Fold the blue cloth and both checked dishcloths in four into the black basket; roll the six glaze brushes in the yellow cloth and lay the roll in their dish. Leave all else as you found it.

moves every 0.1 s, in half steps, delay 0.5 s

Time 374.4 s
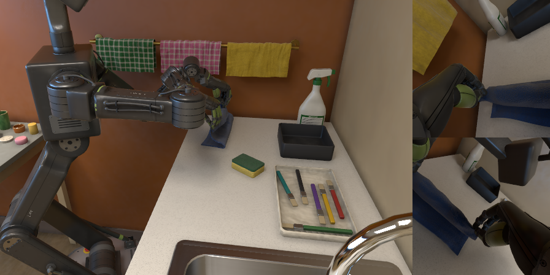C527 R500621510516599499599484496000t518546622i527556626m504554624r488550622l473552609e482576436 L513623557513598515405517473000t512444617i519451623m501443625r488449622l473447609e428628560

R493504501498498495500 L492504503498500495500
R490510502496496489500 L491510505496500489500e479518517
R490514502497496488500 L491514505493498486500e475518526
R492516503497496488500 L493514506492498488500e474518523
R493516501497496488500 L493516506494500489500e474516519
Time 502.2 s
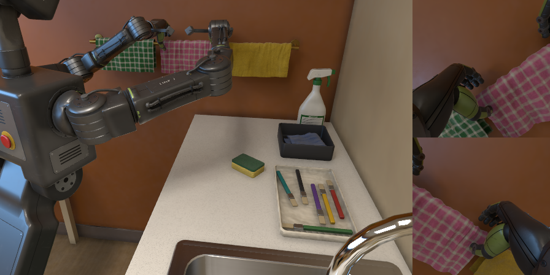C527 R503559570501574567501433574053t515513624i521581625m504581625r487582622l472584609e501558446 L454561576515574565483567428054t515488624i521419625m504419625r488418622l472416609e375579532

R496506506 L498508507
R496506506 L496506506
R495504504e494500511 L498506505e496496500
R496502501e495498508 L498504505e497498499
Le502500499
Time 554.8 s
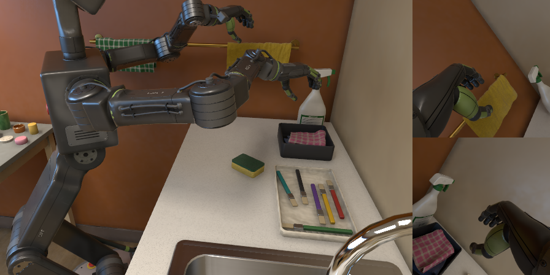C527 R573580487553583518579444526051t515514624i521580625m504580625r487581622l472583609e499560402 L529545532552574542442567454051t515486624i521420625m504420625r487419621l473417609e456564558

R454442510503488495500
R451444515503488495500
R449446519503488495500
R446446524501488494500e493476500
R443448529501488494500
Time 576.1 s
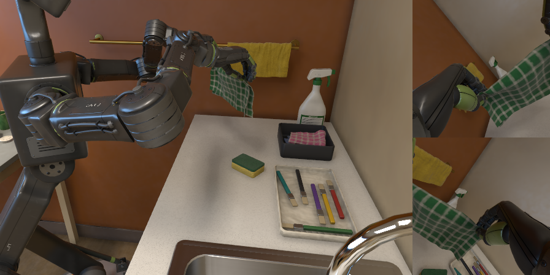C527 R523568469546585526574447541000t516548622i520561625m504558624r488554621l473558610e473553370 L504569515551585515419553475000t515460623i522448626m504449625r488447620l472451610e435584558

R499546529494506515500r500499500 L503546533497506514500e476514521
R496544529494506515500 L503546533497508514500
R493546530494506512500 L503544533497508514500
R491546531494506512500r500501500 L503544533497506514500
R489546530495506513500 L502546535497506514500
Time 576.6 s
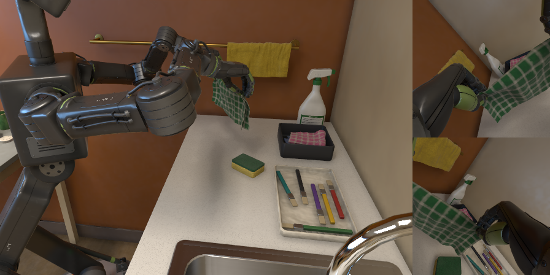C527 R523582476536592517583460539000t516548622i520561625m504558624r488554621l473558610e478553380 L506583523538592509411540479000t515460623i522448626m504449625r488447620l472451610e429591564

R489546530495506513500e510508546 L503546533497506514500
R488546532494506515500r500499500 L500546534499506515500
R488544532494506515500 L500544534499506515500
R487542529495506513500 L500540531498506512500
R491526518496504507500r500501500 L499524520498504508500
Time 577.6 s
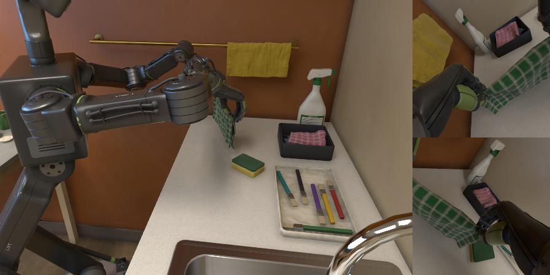C527 R518608493512599504594488532000t516548622i520561625m504558624r488553621l473558610e485559404 L507609542513599501401513489000t515460623i522448626m504449625r488447620l472451610e418599571

Rr500501500
L499498497
hold
Rr500499500
hold
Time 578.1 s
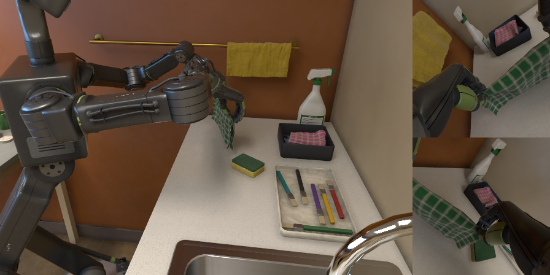C527 R518608493512599504594488531000t516548622i520561625m504558624r488553621l473558610e486560406 L507610542512599501401512489000t515460623i522448626m504449625r488447620l472451610e418599571

hold
Rr500501500
R498502499 L498504499
R496516498 L496518498
R496530500501500503500r500499500 L496530500501498503500
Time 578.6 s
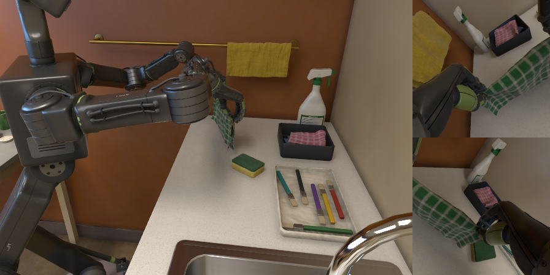C527 R518608493512599504594488531000t516548622i520561625m504558624r488553621l473558610e486560406 L508610542512599501401512489000t515459623i522448626m504449625r488447620l472451610e418599571

R497532501 L497530501
R502528501499500502500 L502528501499500502500
R512524502498500504500r500501500e502508510 L510524503500500504500
R521520502500500504500 L521518504500500504500
R529518504500500504500 L529516504
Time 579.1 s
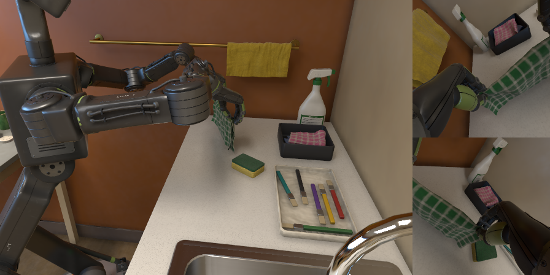C527 R518611493511599504594488531000t516548622i520561625m504558624r488554621l473558610e486561406 L507613542512599501401512489000t515459623i522448626m504449625r488447620l472451610e417600571

R531518505498500504500r500499500 L533518506501500503500
R529516504499500502500 L531516505500500504500
R527518505500500504500 L527516505500500504500
R527520505r500501500 L525518504500500504500
R527518505498500504500 L527518505
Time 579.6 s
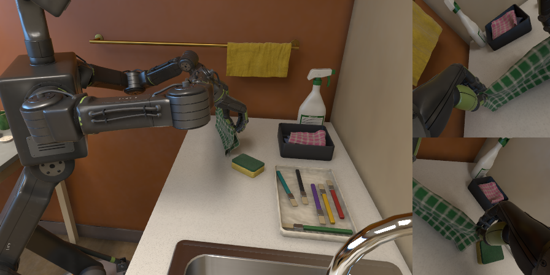C527 R521618494508600503595492531000t516548622i520561625m504558624r488554621l473558610e486564407 L510620543508600501401508488000t515459623i522448626m504449625r488447620l472451610e418602570

R525520504498500504500 L527518505498500504500
R524520506498500504500r500499500 L525518504500500504500
R525520504498500504500 L524520506500500504500
R523520503500500504500 L525520504500500504500
R523520503500500504500r500501500 L523520503
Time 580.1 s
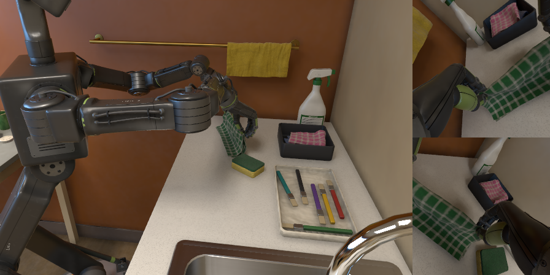C527 R529623496504600502595495531000t516548622i520561625m504558624r488553621l473558610e487568411 L518625544504600501401504489000t515459623i522448626m504449625r488447620l472451610e423602565

R522520505498500504500 L523520503501500503500
R522522505498500504500 L522522505500500504500
R522524505r500499500 L522522505498500504500
R523524503499500502500 L521522504500500504500
R517520502500500504500 L519518503
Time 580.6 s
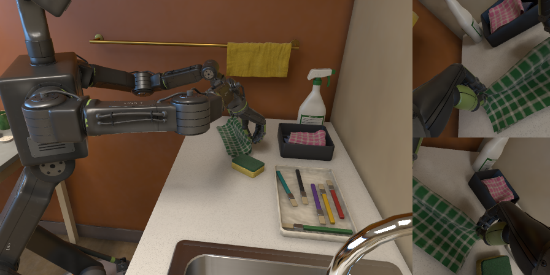C527 R537630498499600500595501532000t516548622i520561625m504558624r488553621l473558610e486572417 L527632546499600500401499489000t515459623i522448626m504449625r488447620l472451610e429600559

R509508500r500501500 L509510500
hold
hold
Rr500499500
R496498498
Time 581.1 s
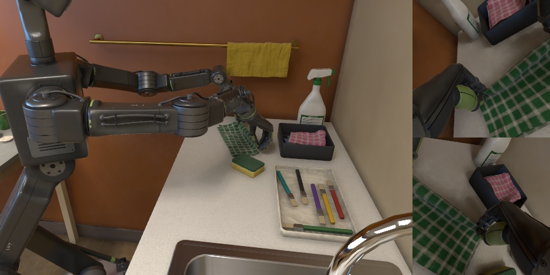C527 R544637499496600499595505532000t516548622i520561625m504558624r488553621l473558610e485577424 L533639548495600500401495489000t515459623i522448626m504449625r488447620l472451610e435597552

Ri500489496
R501498498t501511495i500491497m500497499r500502500l500501500 L501498498t502485494i498512495m500503498r500497501l499497500
R504498500t500496500i500498499m500503500r500508500l499506500 L504496500t501498499i499497500m500494500r500492501l498489501
R505498503t499482502i500505500m500508501r500509500l500506500 L506496501t500511501i500488500m500487501r500487501l499483501
R506498501t499479502i500507500m500509501r500509500l499510500 L504498500t501514501i500485499m500486500l501483500
Rt499483502r500508501l500508500 L503498499t501514501i500486499m500490500r500493501
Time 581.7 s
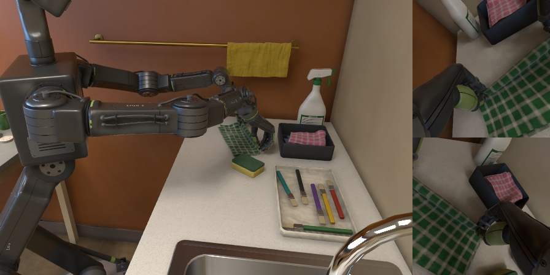C527 R545638499495600499595505532000t516548622i520561625m504558624r488553621l473558610e485578425 L534640548495600500401495489000t515459623i522448626m504449625r488447620l472451610e436597550

R498498499 L499496497t500507500i500493499l501495499
Rt500498500 Lt500502500
hold
hold
Lt500499500
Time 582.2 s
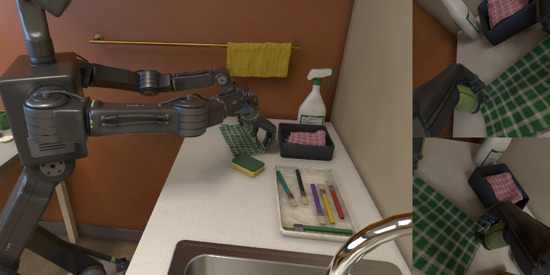C527 R547638500495600499595505532016t515534624i521565625m504565625r488562621l472565610e485579427 L536640548495600500401495489014t515468624i521439626m504437625r488435621l471435610e438596548

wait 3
R497496496
L494496499
hold
L496498498
hold
R496488498t500497500i500502500m500503500r500503500l500502500 L497488496t500503500i500498500m500497500r500497500l500498500
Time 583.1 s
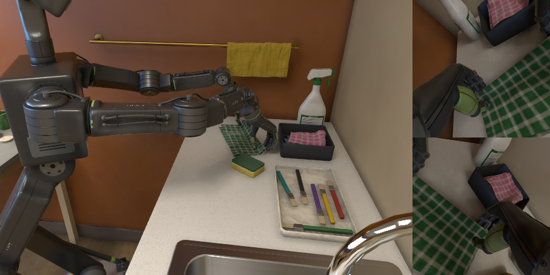C527 R547638500495600499595505532026t515527624i521568625m504567626r488567622l472570610e484579427 L536640548495600500401495489026t515474624i521433625m504433625r488432622l473430609e438595548

R496456498e501472503 L496462495
R498432499t500492500i500507500m500508500r500508500l500508500 L494438495t500509500i500492500m500492500r500491500l500492500
R496438498500496500500t500484500i500515500m500515500r500515500l500516500 L494428490499498497500t500511500i500489500m500489500r500489500l500489500
R495458497500490500500t500486500r500512500 L493432487500496496500
R493474496501482498500r500508499l500507499 L491434486503492490500i500495500
R490480497501476498500i500503500 L490436481505490487500e490492520
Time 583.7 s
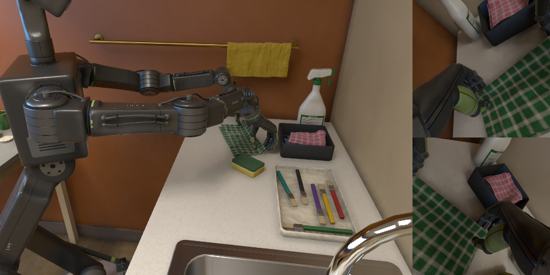C527 R547637500495600499595505532027t515526624i521568625m504568626r488568622l472571610e485578427 L536639548495600500401495489027t515474624i521432625m504432625r488432622l473429609e438595548

R486484497501474498500r500502500 L486440475504490484500e490496520
R482486495501474498500 L482438473504490484500e495494513
R478488495501474498500 L483438468504490484500
R476490494503474499500 L482440466504490484500
R474492493503474499500 L483440464503490486500
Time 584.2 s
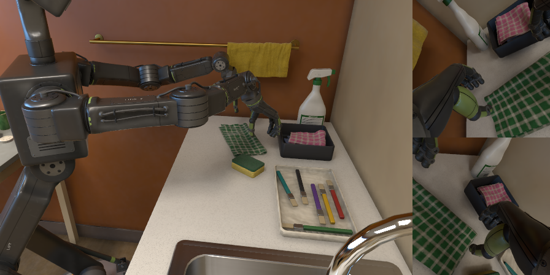C527 R546624500496600499592505539058t515510624i521583625m504584626r488583622l472587610e485571424 L535622546500600501401500485051t515486624i521420625m504420625r488420622l473418609e437591552

R474492493501474498500 L483440464503490486500
R473492495501474498500 L482442461504490484500
R471494494501474498500 L481442459504490484500
R471494494501474498500 L483442460505490487500
R473496495503474499500e501504485 L484442460505490487500
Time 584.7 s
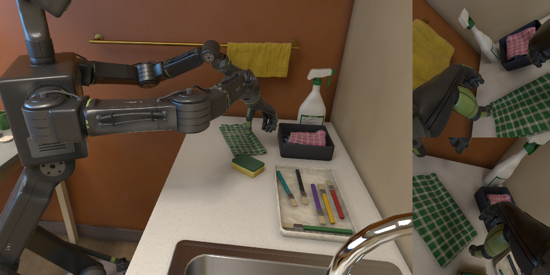C527 R542621499497600499580503560060t515509624i521584625m504584626r488585622l472587609e486571417 L532605538515599505404516476052t515486624i521420625m504419625r488419622l473418609e435590556

R476498494503474499500e501502485 L488442462506492485500
R477498497500472500500 L490442463506492485500
R478498495500472500500 L489444465505492487500
R478496495500472500500 L489442465506492488500e517464475
R477498497500472500500 L492442464506492488500
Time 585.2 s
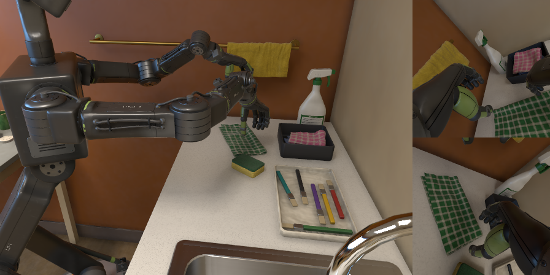C527 R535620498500600499562501578060t515509624i521584625m504584626r488585622l472587609e487573410 L528589528528595511410530467052t515486624i521420625m504419625r488419622l473418609e437586554

R477500497500472500500 L492442464506492488500
R478500495500472500500 L490444463506492488500
R476500494500472500500 L490442463506492488500
R475500496500472500500 L490444463506492488500
R477502497499472502500 L490444463506492488500
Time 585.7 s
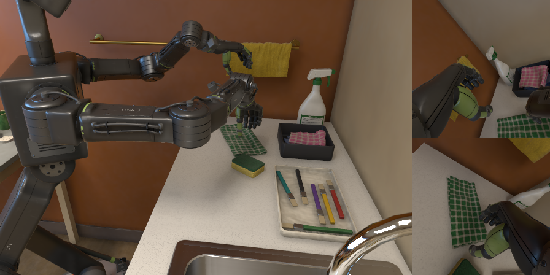C527 R529620496500600500539500592060t515509624i521584625m504584626r488585622l472587609e487574406 L526574518540590519418544462052t515486624i521420625m504419625r488419622l473418609e441579548

R477502497500472500500 L490444463506494488500
R477502497500472500500 L490444463506492488500e505454464
R477502497500472500500e500506509 L491444461506492488500e500442469
R477504497500476500500 L491450466506494489500e497442476
R485500499500486500500 L493470483504496493500e496462487
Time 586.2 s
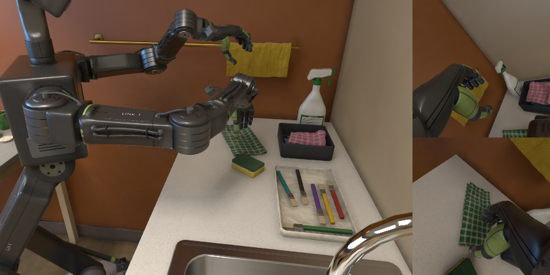C527 R523621495501600500513500599060t515509624i521584625m504584626r488585622l472587609e487577405 L525558508548583528427556460052t515486624i521420625m504419625r488419622l473418609e445570539

L496492498e497490496
Le500504500
R498496504
hold
hold
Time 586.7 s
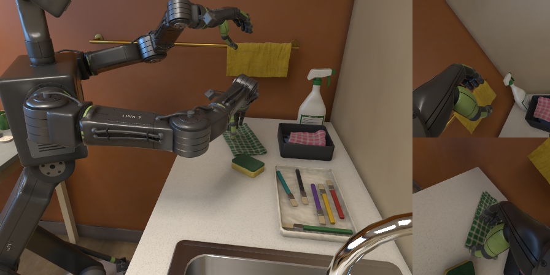C527 R518622494501600500487500599060t515509624i521584625m504584626r488585622l472587609e486579406 L524543498555575536437566459052t515486624i521420625m504419625r488419622l473418609e446556530

hold
hold
R496498503 L496500503
hold
hold
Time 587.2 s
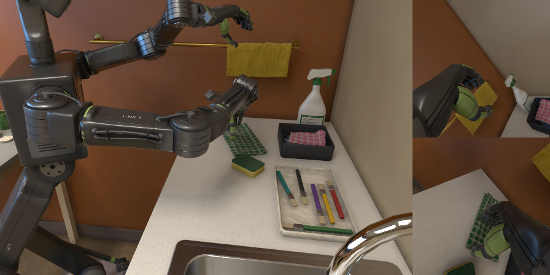C527 R517622495500600500485500599060t515509624i521584625m504584626r488585622l472587609e486580406 L524542498555575537438567458052t515486624i521420625m504419625r488419622l473418609e446555530

hold
hold
B505503502
B515509505
B526517508
B535523511
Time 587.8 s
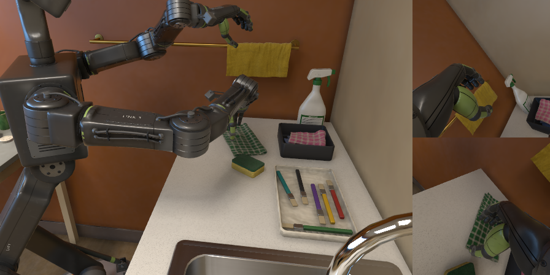C527 R517622495500600500485500599060t515509624i521584625m504584626r488585622l472587609e486580406 L524542498555575537438567459052t515486624i521420625m504419625r488419622l473418609e446555530

B539525513
L501500510 B536523512
B527518509
B514509504
hold
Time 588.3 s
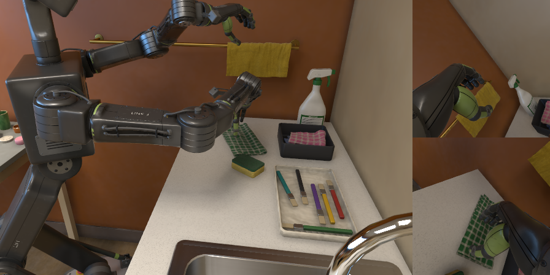C527 R520621501501600500484500599060t515509624i521584625m504584626r488585622l472587609e491580414 L526542504555574538439567458052t515486624i521420625m504419625r488419622l473418609e449555536

hold
hold
hold
hold
hold
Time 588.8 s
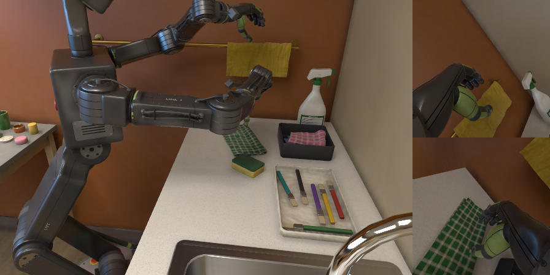C527 R532623525500600499480501598060t515509624i521584625m504584626r488585622l472587609e505580432 L538543529553575539440566455052t515486624i521420625m504419625r488419622l473418609e458555555

hold
hold
hold
hold
R499516502t500504500i500498500m500499500r500497500l500497500
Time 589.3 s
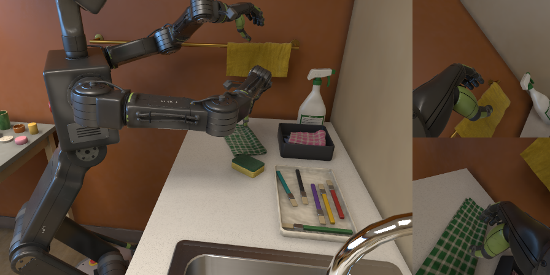C527 R531622523500600500480500598060t515509624i521584625m504584626r488585622l472587609e504580433 L538542526553575540440566455052t515486624i521420625m504419625r488419622l473418609e458555554

R500534504t501514499i500493500m500496499
R500540504t500506500i500497500m500498499r500497500
R498538503500502500500t501516498i500491499m500494499
R496538502t500494500i500502500m500500501
R496536502
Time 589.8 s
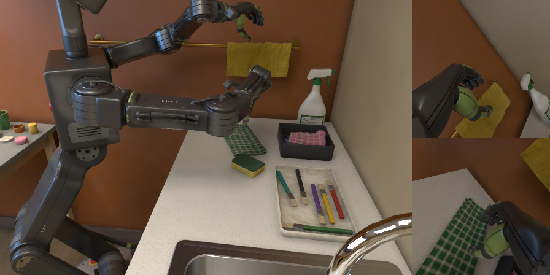C527 R531622522500600500480500598060t515509624i521584625m504584626r488585622l472587609e505580432 L537542526554574540440567456052t515486624i521420625m504419625r488419622l473418609e458555554

R499520502
hold
hold
hold
hold
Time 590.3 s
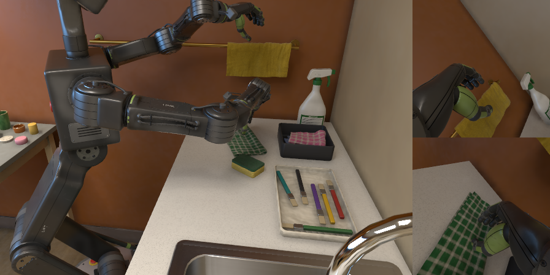C527 R531634523500600500481500598045t516519624i521579625m504580625r488582622l472584609e504585433 L537542526554575540440567456052t515486624i521420625m504419625r488419622l473418609e458555554

hold
hold
R499496502
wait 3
R495502501
R496510500
R497516501
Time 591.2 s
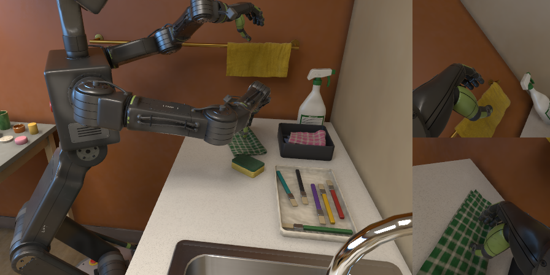C527 R532636523500600500481500598054t515512624i521581625m504581626r488582622l472584609e504587434 L537542526554575540440567456052t515486624i521420625m504419625r488419622l473418609e458555554

R497516501
R497514501
R497514501
R497512501
R497510501
R496508500
